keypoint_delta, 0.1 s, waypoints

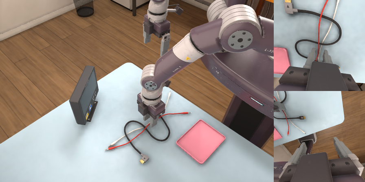R 69 573 753, 0 100 0, -58 0 81, 94. L 45 732 513, 1 100 0, -63 1 78, 28. Base. Camera 762, 0 74 67, 100 1 0

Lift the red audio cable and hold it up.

R501500500499500500499500500 L500518498499499499499499500 B500500500
